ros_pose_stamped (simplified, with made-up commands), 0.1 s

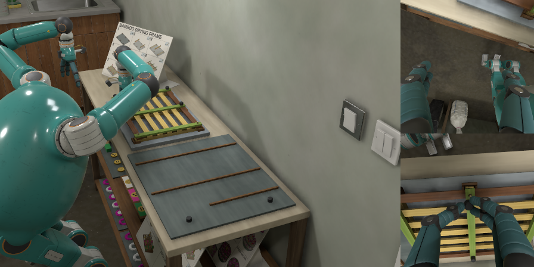R 447 199 96, 0 3 -100, 23 97 3, 8, tips 0 -12 145, 12 12 146, -12 12 146. L 291 404 190, 0 0 -100, 0 -100 0, 126, tips 0 75 145, 12 -74 147, -12 -74 147. Base. Camera -344 -1458 958, 51 71 -48, 82 -58 0
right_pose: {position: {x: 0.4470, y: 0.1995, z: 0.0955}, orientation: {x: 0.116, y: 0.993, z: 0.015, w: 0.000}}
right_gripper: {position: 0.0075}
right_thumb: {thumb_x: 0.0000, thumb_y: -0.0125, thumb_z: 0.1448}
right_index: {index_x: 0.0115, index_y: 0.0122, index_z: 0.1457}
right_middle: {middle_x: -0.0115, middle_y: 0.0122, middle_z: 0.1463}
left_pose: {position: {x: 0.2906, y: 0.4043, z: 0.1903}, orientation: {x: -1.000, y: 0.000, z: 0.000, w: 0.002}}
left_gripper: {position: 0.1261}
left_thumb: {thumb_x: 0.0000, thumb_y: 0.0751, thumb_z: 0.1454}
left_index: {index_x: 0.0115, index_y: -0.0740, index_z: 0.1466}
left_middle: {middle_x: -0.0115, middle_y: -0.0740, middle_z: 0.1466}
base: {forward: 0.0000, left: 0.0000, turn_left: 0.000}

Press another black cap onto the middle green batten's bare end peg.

right_pose: {position: {x: 0.4496, y: 0.2100, z: 0.0835}, orientation: {x: 0.115, y: 0.993, z: 0.020, w: 0.003}}
right_gripper: {position: 0.0000}
right_thumb: {thumb_x: 0.0000, thumb_y: -0.0037, thumb_z: 0.1410}
right_index: {index_x: 0.0115, index_y: 0.0057, index_z: 0.1431}
right_middle: {middle_x: -0.0115, middle_y: 0.0038, middle_z: 0.1434}
left_pose: {position: {x: 0.2906, y: 0.4040, z: 0.1904}, orientation: {x: -1.000, y: 0.000, z: 0.000, w: 0.002}}
base: {forward: 0.0000, left: 0.0002, turn_left: 0.000}
